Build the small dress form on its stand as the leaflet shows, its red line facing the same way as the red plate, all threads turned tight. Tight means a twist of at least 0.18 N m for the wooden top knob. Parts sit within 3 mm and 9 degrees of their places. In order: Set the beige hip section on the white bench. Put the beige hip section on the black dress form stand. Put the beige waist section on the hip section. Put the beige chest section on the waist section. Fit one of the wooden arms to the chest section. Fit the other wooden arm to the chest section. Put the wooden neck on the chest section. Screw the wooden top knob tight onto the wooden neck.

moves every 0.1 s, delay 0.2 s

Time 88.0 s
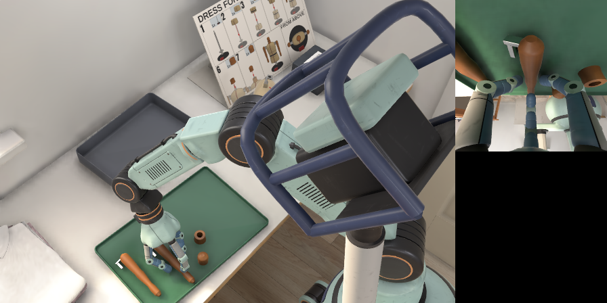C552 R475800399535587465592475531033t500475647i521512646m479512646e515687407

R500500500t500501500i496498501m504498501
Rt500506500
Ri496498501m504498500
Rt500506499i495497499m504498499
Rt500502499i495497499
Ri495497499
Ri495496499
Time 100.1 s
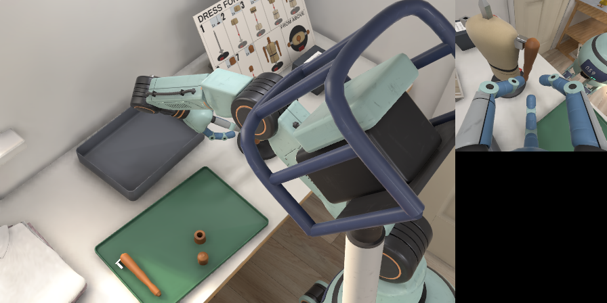C552 R509766476584554508486536408033t500477647i521512647m477513647e520694427

R482514462519519501500
R485512465520520500500
R489511469520521500500
R491510473520521500500
R493508476520521499500
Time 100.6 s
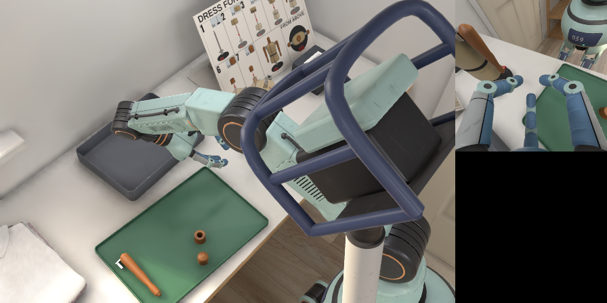C552 R500773456585553499459564435033t500476647i521512647m479512647e514699422

R494507479519520499500
R495506482519521498500
R497505485519521498500
R497504487519521498500
R497503489519522497500
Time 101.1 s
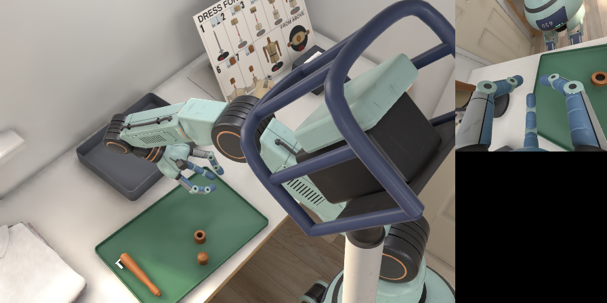C552 R496777443583553485445583488033t500476647i521512647m479512647e512701420

R497503491519522496500
R497502493518521496500
R496501493518522497500
R496501494518522497500
R496500495518521496500
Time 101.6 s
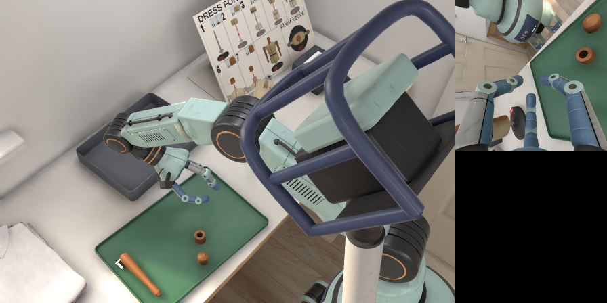C552 R494778438579555472455582535033t500476647i521512647m479512647e512702422

R494500494518522495500
R492500494517522495500
R491499494517522495500
R490499493517522495500
R489500492517522495500
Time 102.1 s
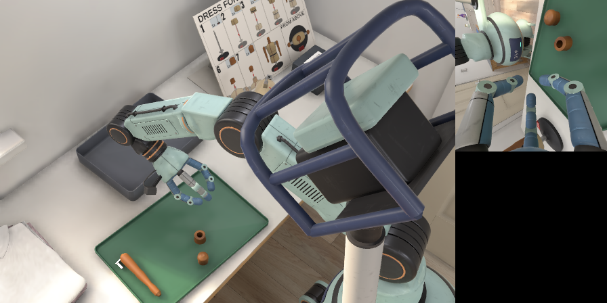C552 R490778434570559461485566574033t500476647i521512647m479512647e514701423

R486500491518523495500
R484501489517523495500
R482501487517522495500
R480502485517522495500
R478503483517522495500
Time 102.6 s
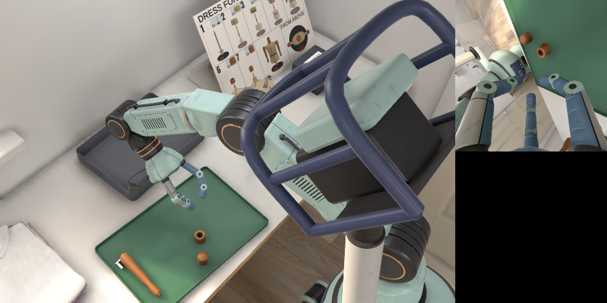C552 R482779429558567454527538589033t500476647i521512647m479512647e514698422

R476505481517522494500
R474507478517523494500
R471508476517523495500
R470510474517522495500
R470512471517522495500
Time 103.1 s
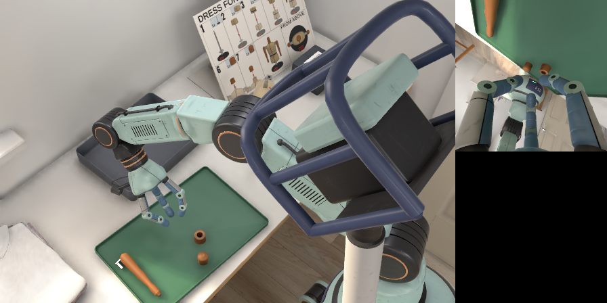C552 R468782418547576455565504576033t500476647i521512647m479512647e511699416

R469514468517523496500
R470516468516522497500
R475514473513518498500
R482511481509513499500
R491506490504507500500
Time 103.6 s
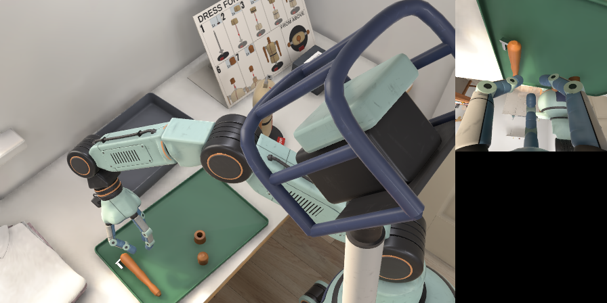C552 R451789402538585463589478541033t500476647i521512647m479512647e505704406

R497502497501503500500
hold
R500500500
hold
hold
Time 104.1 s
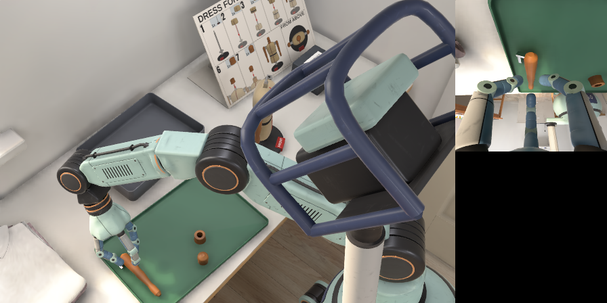C552 R448792399535587464592475531033t500476647i521512647m479512647e504705404

R507504493
R515509486
R518510482
R517511483501500500500
R511511489
R504510496
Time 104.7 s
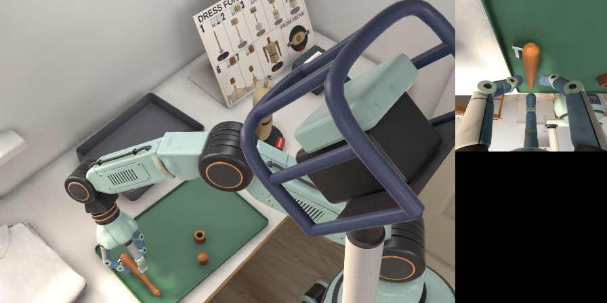C552 R454796392535587464592475530033t500476647i521512647m479512647e506698402

R501510500
R500509500
R500506500
hold
R501502500
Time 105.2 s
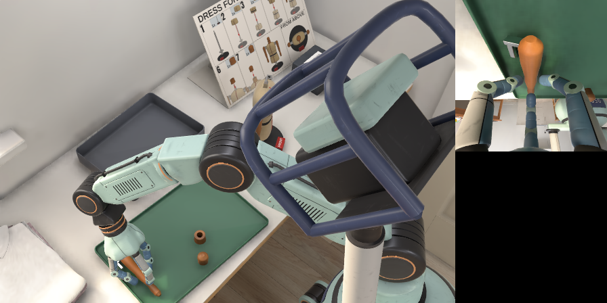C552 R456801390535587465592475530032t500477646i521512647m479512647e506700401

hold
Rt500498501
R501500500
R501498500
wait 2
Rt500501500
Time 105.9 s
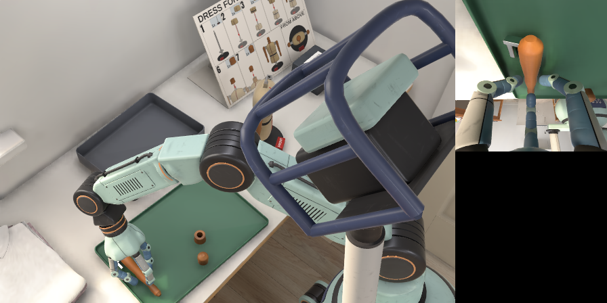C552 R456800390535587465592475530033t500476647i521512647m479512647e506699401

hold
Rt500506500i496498501m504498501
Rt500505500
Rm504498500
Ri495497499m504498499
Ri495497499
Ri494497499
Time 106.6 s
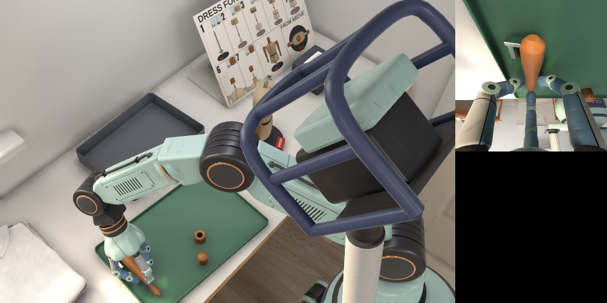C552 R456800390535587465592475530022t500480647i517510647m484510647e506699401

Rt500501499i494496498
Rt500502498i494495497
Rt500504498i494494497
Rt500505498i495494497
Rt500507498i496494497
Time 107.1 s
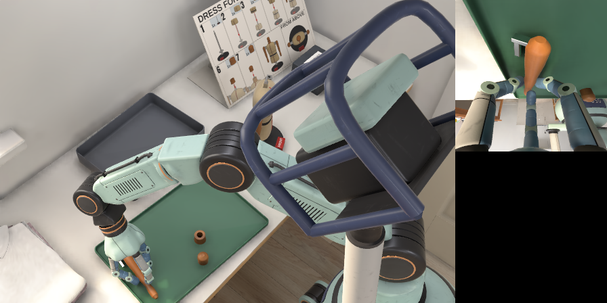C552 R456800390535587465592475530020t500479647i512508647m485509647e506699401

hold
hold
R500494500
R500487500
R500480500
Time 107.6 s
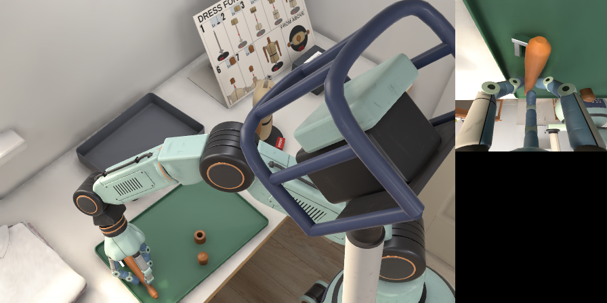C552 R456798390535587465592475530019t500480647i513509647m485509647e506698401

R500475500
R500475500
R499480500
R499489500
R500496500
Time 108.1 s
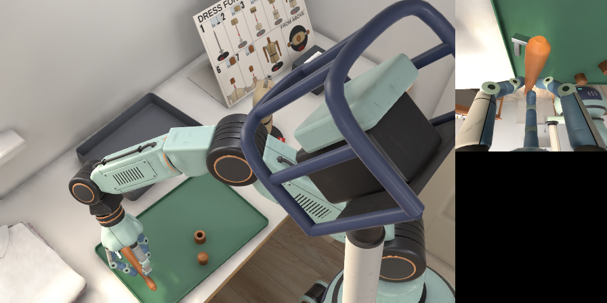C552 R456787390535587465592475530019t500480647i513509647m485509647e509692401

hold
hold
hold
R502500511497498501500
R504500523494496503500
R508497536492494505500
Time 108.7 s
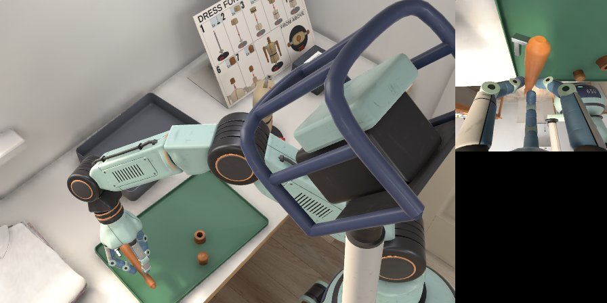C552 R456786392535586464592476532019t500480647i513509647m485509647e510692402

R513494545491493508500
R516491549490492510500
R518488549491491512500
R519487549492492513500
R519486549493492514500
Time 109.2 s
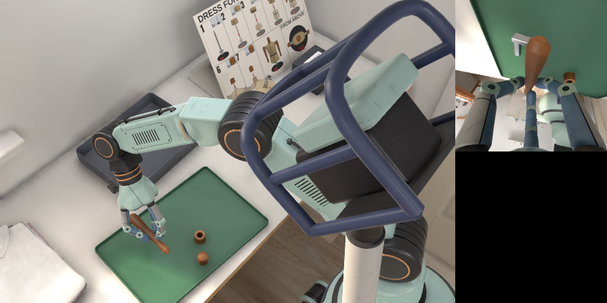C552 R463782415526585454588498547019t500480647i513509647m485509647e517689415

R518486548495493516500
R518485548496493517500
R517486547498494516500
R516487548499494517500
R515487548501494517500
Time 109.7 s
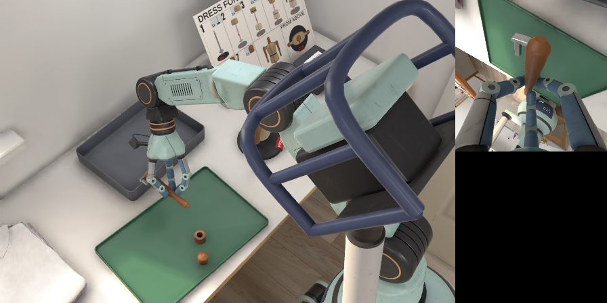C552 R473775442507585448577529557019t500480647i513509647m485509647e530683427

R515487548502495517500
R515487548503496517500
R516488549504496517500
R517489549505496516500
R518489549506497516500
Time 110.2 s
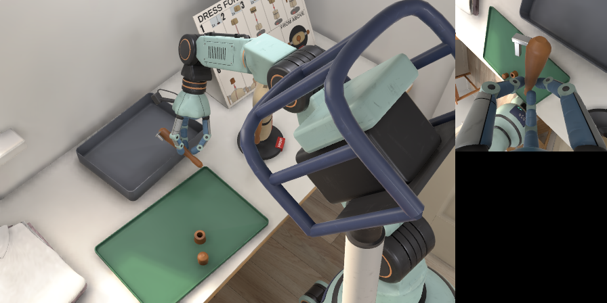C552 R482767472480586452556550566019t500480647i513509647m485509647e541681436

R519490547507498516500
R522490548508498515500
R523491547508498514500
R524492545509498514500
R527492545510498515500
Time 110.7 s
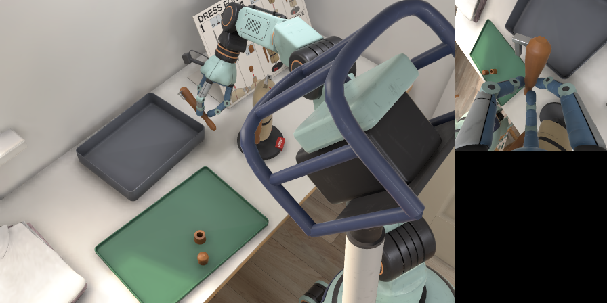C552 R492762496460583461540554575019t500480647i513509647m485509647e551682445

R530492543510498514500
R533494540510499513500
R535495538510499513500
R539497535511499514500
R543498531512500514500
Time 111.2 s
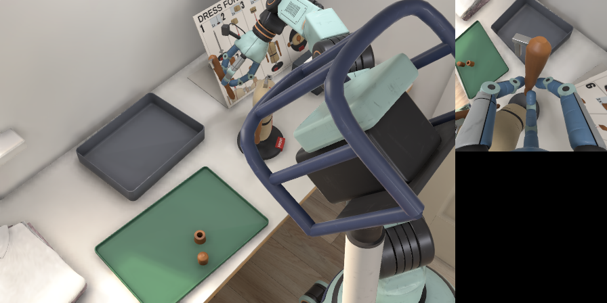C552 R511757521438575477522545587019t500480647i513509647m485509647e564686454

R546501523511501514500
R549505514510502515500
R546508498508503514500
R542511484506504513500
R528510478503503510500
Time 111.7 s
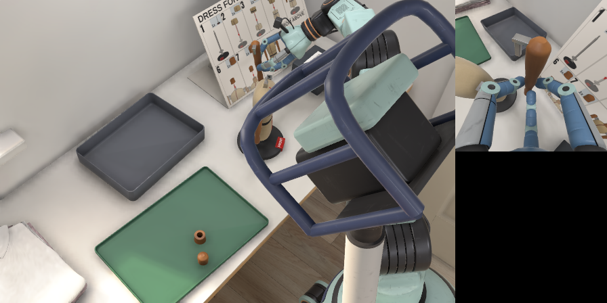C552 R534758529421560491515533593019t500480647i512509647m485509647e579685456

R515507480500502506500
R506504487499501503500
hold
hold
R500500500
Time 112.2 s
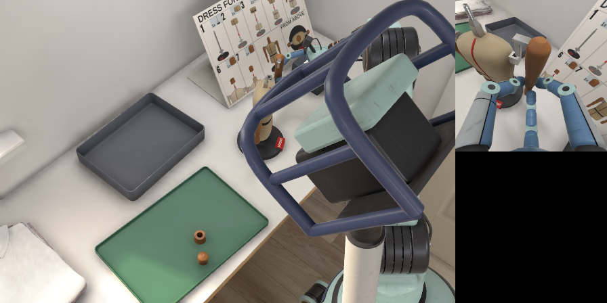C552 R542761521414551496515533593019t500480647i512509647m485509647e584681453

hold
hold
R493503497
R486507494500501500500
R486510494
R490512495501501500500
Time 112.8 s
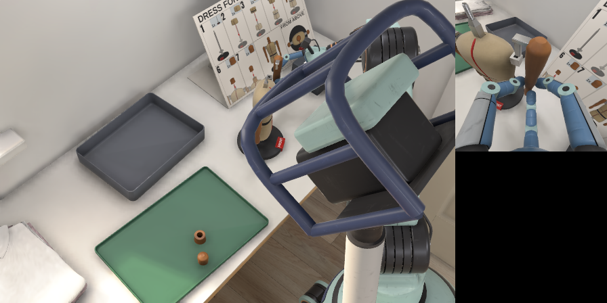C552 R539763520414551496515533593019t500480647i512509647m485509647e582680453

R495509498
hold
hold
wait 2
R500502500
R500503500
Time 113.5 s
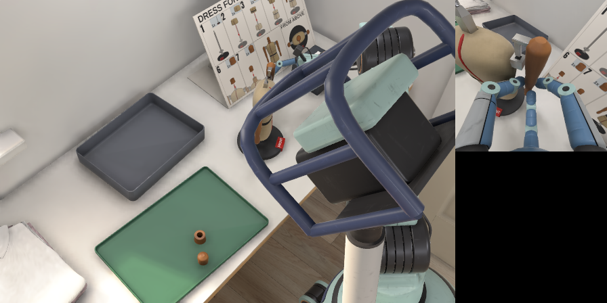C552 R536767519414551498516532593019t500480647i512509647m485509647e581681453

R500504500
R500504500
R500504500
R500504500
hold
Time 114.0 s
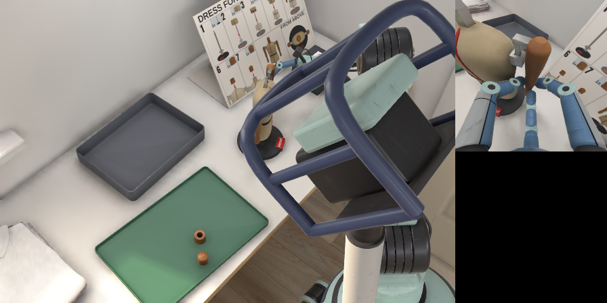C552 R536768519414551498516532593019t500480647i512509647m485509647e581682454

hold
hold
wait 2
R500503500
R500506500
R500508500
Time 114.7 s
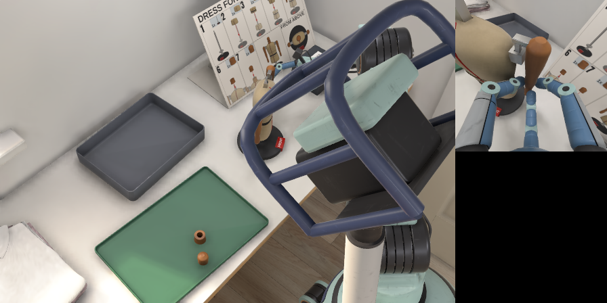C552 R536770519414551498516532593019t500480647i512509647m485509647e581683455

R500507500
hold
R500501500
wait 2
Rt500501500i504502500m496502500
hold
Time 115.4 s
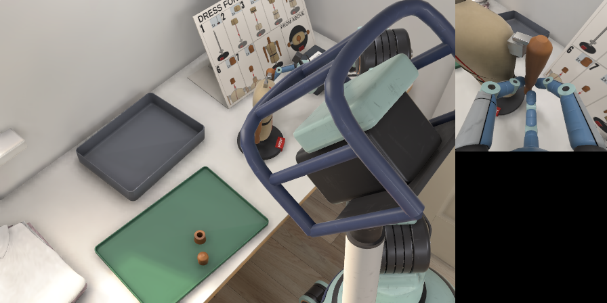C552 R536772519414551498516532593019t500481647i512509647m485509647e581684456

Rm496502499
Ri504502499m496502499
Rt500500499i504502499m495503500
Ri504502500m495503501
Ri504502501
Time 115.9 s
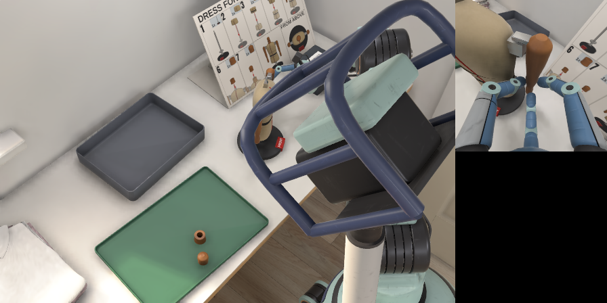C552 R536772519414551498516532593027t500481647i518512646m479512646e581684456

Rt500500501i503502501
hold
hold
hold
hold
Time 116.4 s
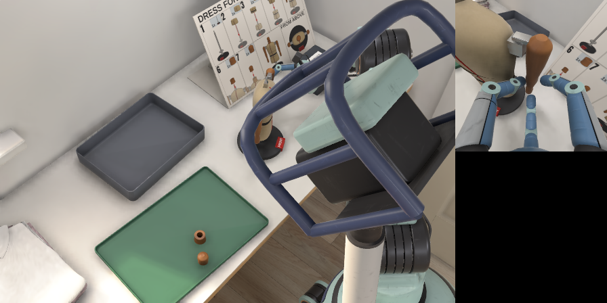C552 R536772519414551498516532593032t500481647i522514647m476514647e581684456

R507498500
R514494500
R521489501
R524485501i501500500
R520485501i501499500
R512488500
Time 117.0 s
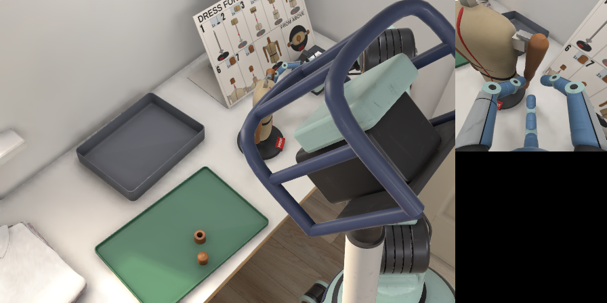C552 R543769519414551498516532593032t500481647i522514647m476514647e585682454

R506493500
hold
hold
hold
hold
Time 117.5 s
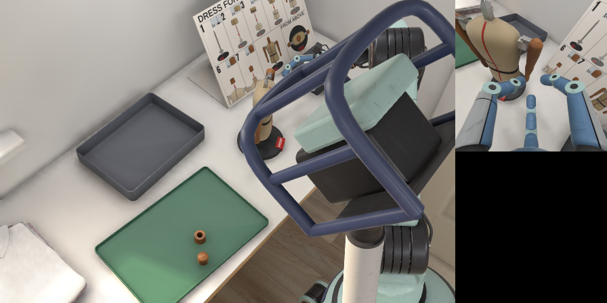C552 R548764519414551498516532593033t500481647i523513647m476514647e586681453

R500487499t500489500i503502500m498501500
R500473495
R499464485
R498461475499500500500
R496467465495500499500
R494476457491500498500
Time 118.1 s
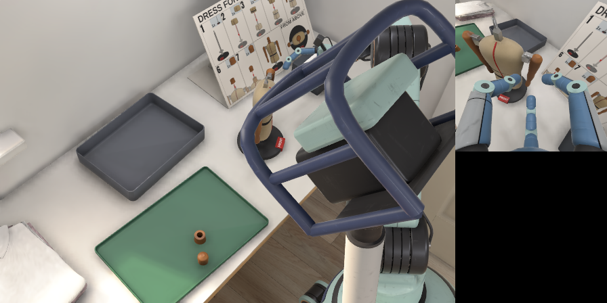C552 R548750513414551498517532593043t500470647i526515647m474515647e585671444

R491487452488500497500
R489495451486500497500
R487501451486501496500
R485506450486501495500
R483510451486500495500
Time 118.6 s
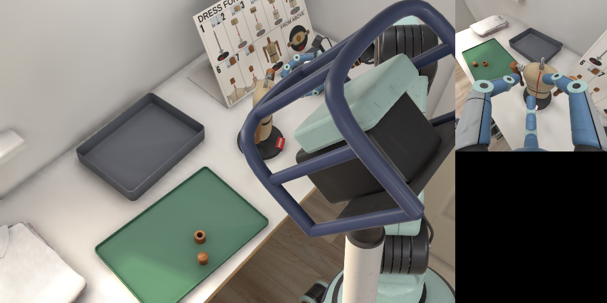C552 R543743490416554489520548585044t500470647i526515647m474515647e580659426

R482513453486500495500
R481515456487501494500
R479517456487501494500
R477520457487502494500
R477521460488502493500
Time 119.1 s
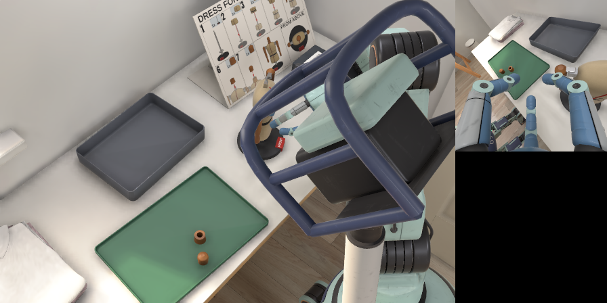C552 R531751461422557476529568568044t500470647i526515647m474515647e575654415

R475523461489502493500
R473523463489502493500
R472525466489502492500
R471527469490502492500
R469529470490502492500
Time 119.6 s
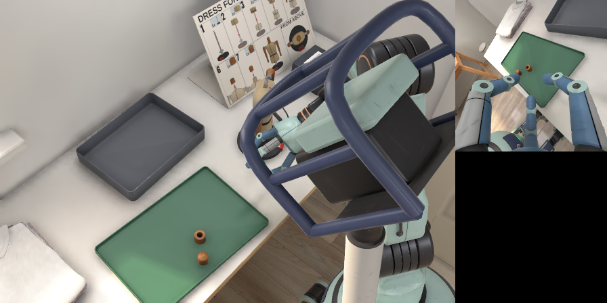C552 R519763441428561467540576552044t500470647i526515647m474515647e569654413

R468530473490503492500
R469532477492503493500
R470534481494502495500
R477532487
R485528493499501499500
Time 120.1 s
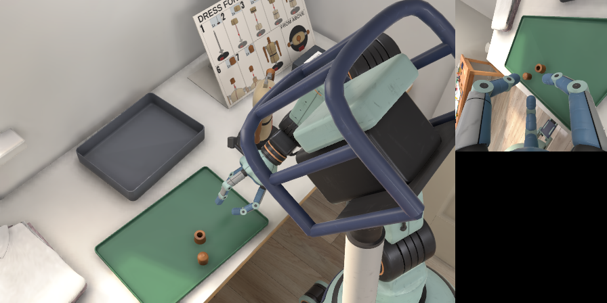C552 R502780426435564458552577537044t500470647i526515647m474515647e556662422

R493517498
hold
hold
hold
Rt500490500
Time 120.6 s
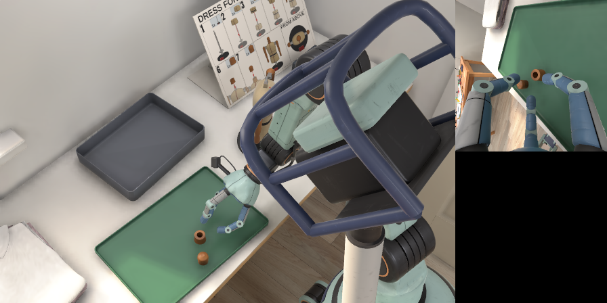C552 R496789423436564458554577534044t500470647i526515647m474515647e550667426

hold
hold
Rt500498499
hold
hold
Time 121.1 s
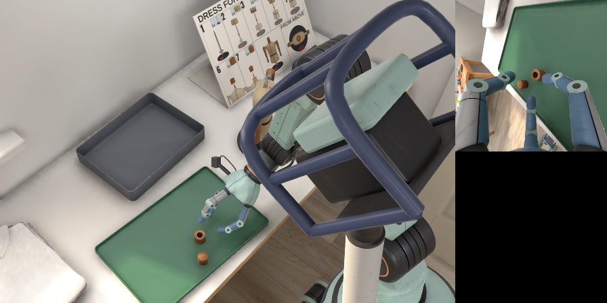C552 R496789423436564458554577534050t500461647i526515647m474515647e550667426

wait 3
R493505496
R486510492501500500500
R483513490
R483513490
R488511493
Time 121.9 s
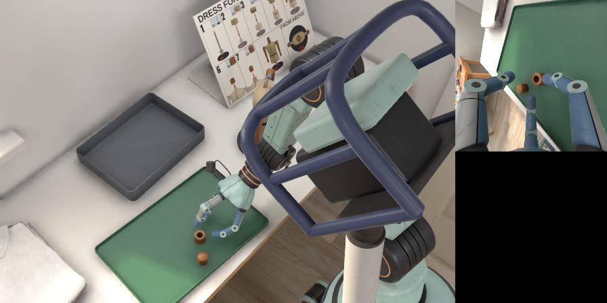C552 R491793421436565458554576535050t500461646i526515647m474515647e546670427

R495509496
R498509498
R499508499
R499505500
hold
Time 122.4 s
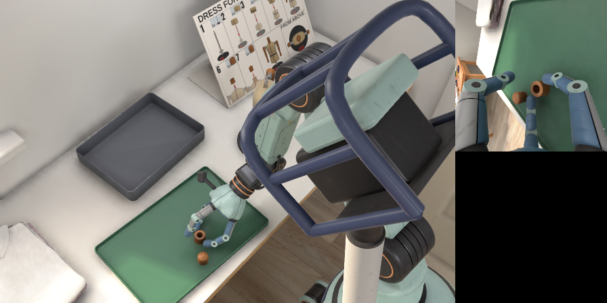C552 R488799418436564458554576535050t500461646i526515647m474515647e541674428

hold
Ri497498501m503498501
hold
Ri496498500m504498500
Ri495497499m505497499
Ri495497499m505497499
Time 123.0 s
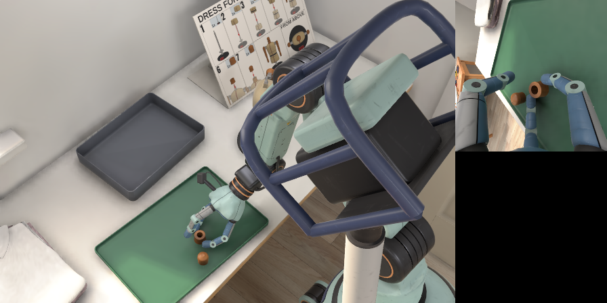C552 R487799418436564458554576535046t500461646i523513648m477513647e541674429

hold
Ri495497499m505498499
Ri494498498m505499499
Ri493498498m506499499
Ri492499498m507500499
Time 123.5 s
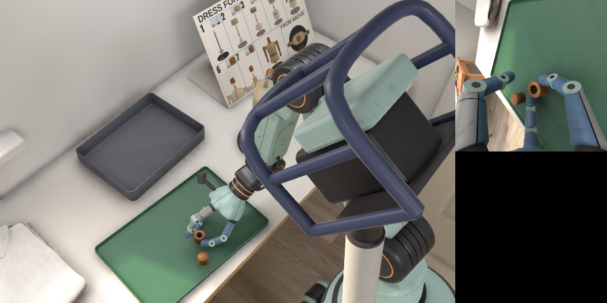C552 R487799418436564458554576535041t500461646i520510647m480511647e541674429

Ri491500497m508500498
Ri491501497m509500497
R500499500
R500494500
R500488500
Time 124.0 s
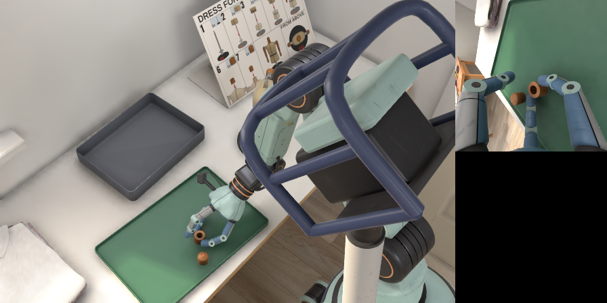C552 R487798418436564458554576535041t500461646i519511647m480512648e541674428

R500480500
R500475500
R500476500
R500480500
R500489500
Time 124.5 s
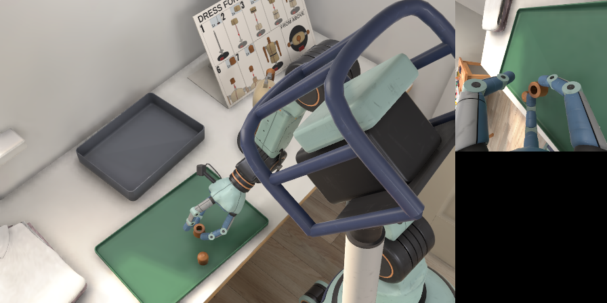C552 R487788418436565459554576535041t500461646i519511647m480512648e547666422

R500496500
hold
hold
hold
R504491508
R510481517
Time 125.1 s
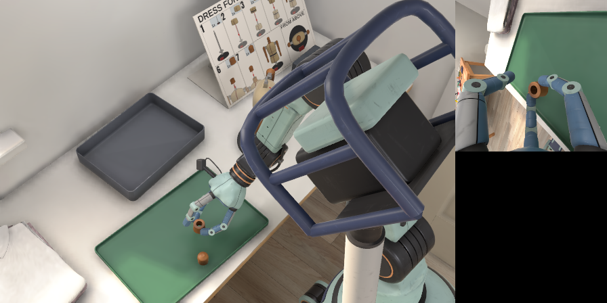C552 R487785418436564458554576535041t500461646i519511647m480512648e549664420

R516474525500501501500
R520470531500503500500
R521469534499508500500
R522469534499513500500
R523468534499516500500
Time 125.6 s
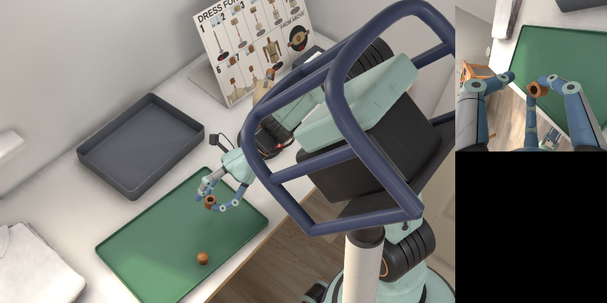C552 R498769435432564464557577529041t500461646i519511647m480512648e560658416

R522469534500517500500
R522470534500516500500
R522470535499516500500
R522470536499517500500
R522470536500517500500
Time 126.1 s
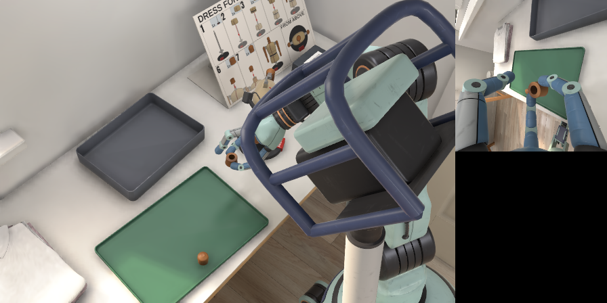C552 R509753452424563484562577512041t500461646i519511647m480512648e571651404

R523470536500516500500
R523471536500516500500
R523473536500516500500
R523473538500517501500
R523476538500515501500
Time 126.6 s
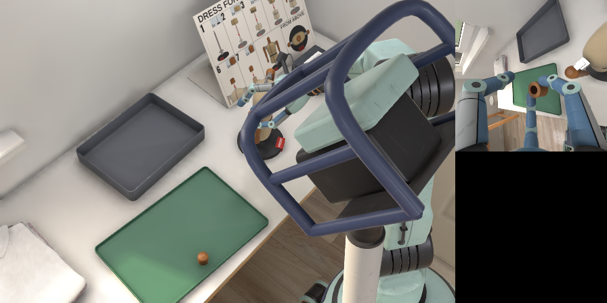C552 R522737473423563507563578492041t500461646i519511647m480512648e575649397

R523481536500512500500
R518493528500507500500
R511504519
R505505510
R502502504
